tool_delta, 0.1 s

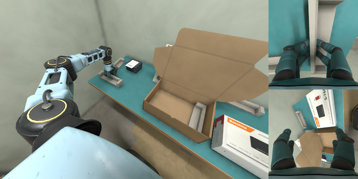R 480 148 8, 29 87 40, -75 47 -46, 112, tips 19 -66 131, 19 66 131, -19 66 131, -19 -66 131. L -196 510 593, 0 100 0, -56 0 -83, 9, tips 19 13 130, 19 -13 130, -19 -13 131, -19 13 130. Base. Head 36 49. Camera 549, 0 75 66, 100 0 0

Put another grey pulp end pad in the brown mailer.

R500500500t500500500i500500500m500500500r500500500 L500499449500500500491t500488494i500521489m500524488r500477488 B500500500
